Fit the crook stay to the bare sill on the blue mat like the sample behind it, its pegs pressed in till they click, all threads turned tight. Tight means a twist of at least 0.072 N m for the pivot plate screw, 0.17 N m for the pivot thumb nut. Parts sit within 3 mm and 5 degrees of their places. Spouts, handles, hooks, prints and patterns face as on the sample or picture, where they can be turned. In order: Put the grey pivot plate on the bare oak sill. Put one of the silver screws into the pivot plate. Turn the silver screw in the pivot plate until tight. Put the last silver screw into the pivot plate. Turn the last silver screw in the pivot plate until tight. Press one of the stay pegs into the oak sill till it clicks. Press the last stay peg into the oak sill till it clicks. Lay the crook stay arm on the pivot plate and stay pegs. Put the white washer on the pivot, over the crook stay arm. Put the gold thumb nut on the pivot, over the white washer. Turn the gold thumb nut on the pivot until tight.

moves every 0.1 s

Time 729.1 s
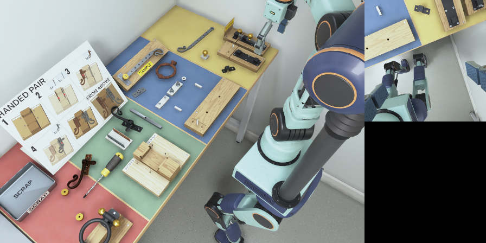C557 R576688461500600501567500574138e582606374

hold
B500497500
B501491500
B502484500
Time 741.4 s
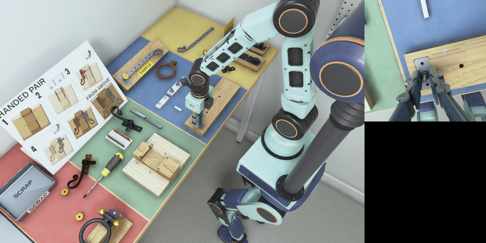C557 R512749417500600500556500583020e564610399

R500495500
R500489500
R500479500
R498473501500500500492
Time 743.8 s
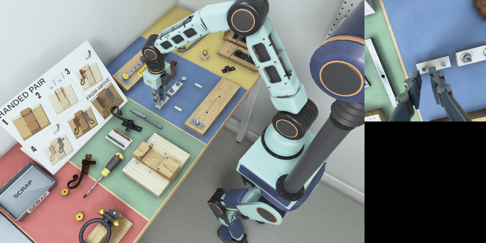C557 R474748442500600500558500582018e541626418

R500511499500501500500
R501510500
R500508500
hold
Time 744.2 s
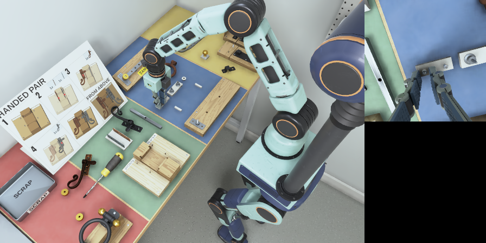C557 R474752442500600500558500581018e539627419

R500501500
hold
hold
R500500500500500500482
hold
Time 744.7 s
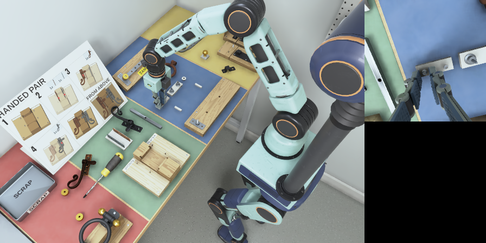C557 R474752442500600500558500581014e539627419

hold
hold
hold
hold
hold
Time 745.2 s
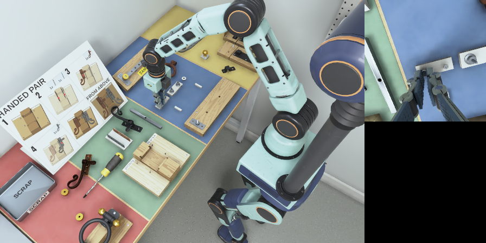C557 R474752442500600500558500581008e539627419

R500495500
R500487500
R502476499
R506467496500499500500
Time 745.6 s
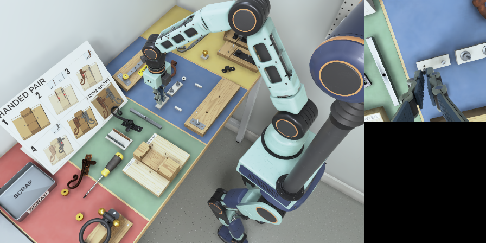C557 R474744442500600500558500581008e541625417

R515466490500494500500
R524471484499488500500
R534481478499479499500
R541491474500472499500
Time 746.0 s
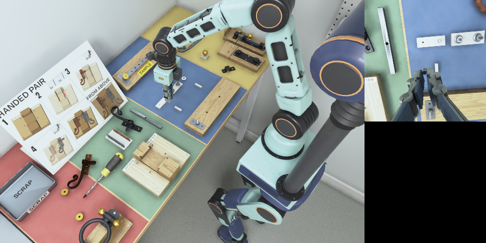C557 R486734434500600500537500593008e553616410

R545497472500470499500
R546499471499472499500
R547500470499473499500
R545501471499473499500
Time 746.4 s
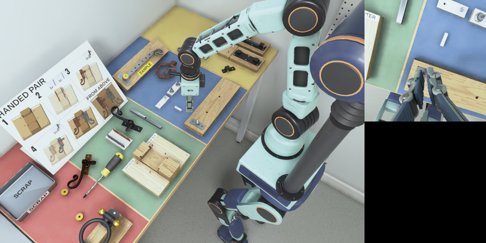C557 R506733421499600501496499600008e568609398

R539502475499475499500
R531505480499480499500
R519515488500489499500
R509523494500496499500
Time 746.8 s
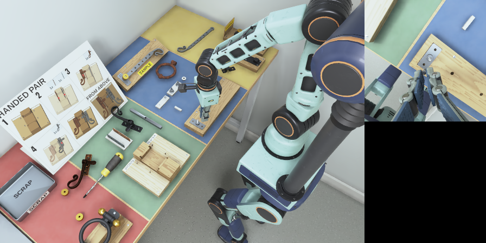C557 R517738414500600501472499596008e576606389

R503522498
R500515500
R500508499500500501500
hold
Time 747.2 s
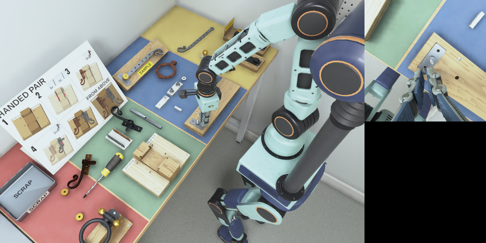C557 R518744413500600500472500596008e572607394

hold
hold
R500502501
R500504501
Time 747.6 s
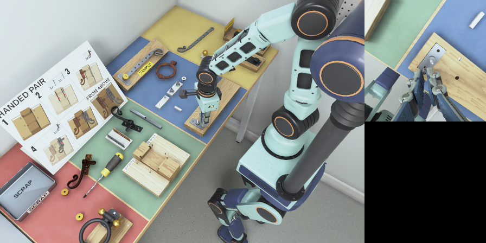C557 R518744413500600500472500596008e572607394

R500505501
R499504500
R500503500
R500502500
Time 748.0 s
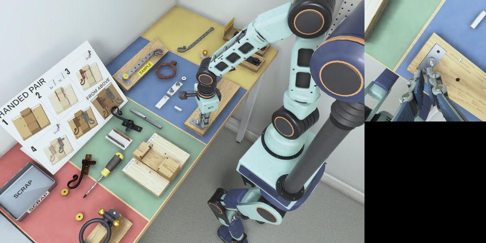C557 R518746413500600500472500596008e571608395

hold
R500501500
hold
R500501500
hold
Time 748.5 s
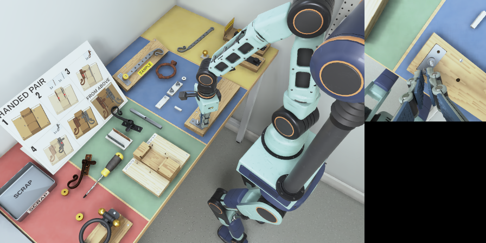C557 R518746413500600500472500596008e570608396

hold
R500501500
hold
R500501500
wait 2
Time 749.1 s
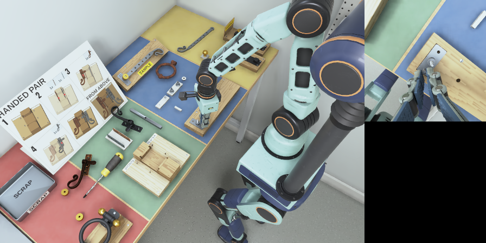C557 R518747413500600500472500596008e570608396

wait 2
R500501500
hold
R500501500
hold
R500501500
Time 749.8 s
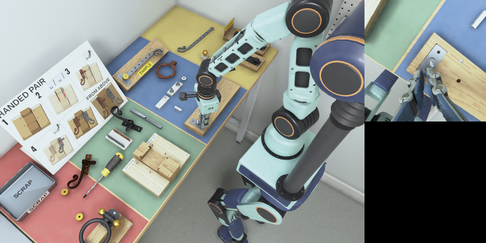C557 R518747414500600500472500596008e570608396

hold
hold
R500501500
hold
hold
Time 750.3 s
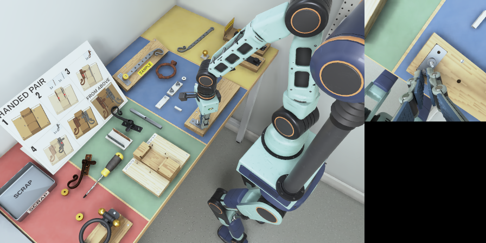C557 R518748414500600500472500596008e569608397

hold
R500502500
R500504500
R500505500
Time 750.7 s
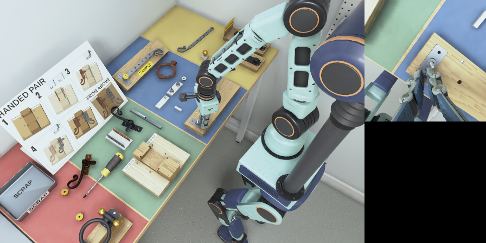C557 R518749414500600500472500596008e569608398

R500504500
R500503500
hold
hold
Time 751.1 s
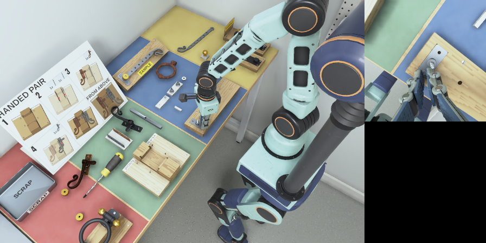C557 R518749414500600500472500596007e568609398

R500501499500516500500
R500500499500533500500
R500500498500546500500
R499500497500552500500
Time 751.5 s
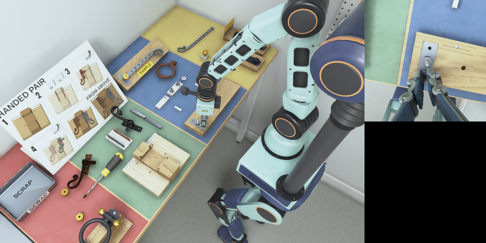C557 R518749413500600500524500597007e568609397

R498500497500555500500
R498500498500555500500
R497500498500555500500
R497500498500555500500
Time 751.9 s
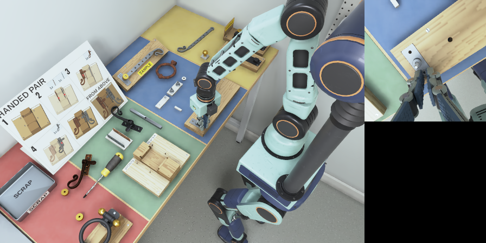C557 R517749412500600500588500548007e567609395

R497500499500548500500
R498500500500535500510
R499500500500506500505
R501500500500476500500
